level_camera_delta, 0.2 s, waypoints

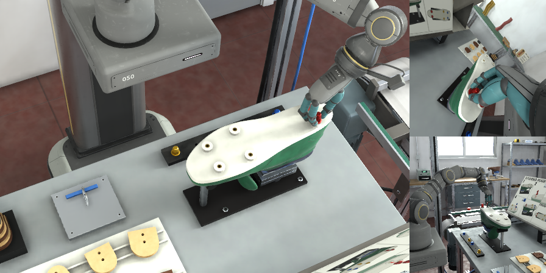R 265 1018 784, 0 100 0, -90 0 -44, 10, tips 11 27 104, 20 50 105, 5 50 106. Base. Camera 1223, 4 81 58, 100 -5 0

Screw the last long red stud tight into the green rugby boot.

R500500500500466500503t500498500i500502500m500503500
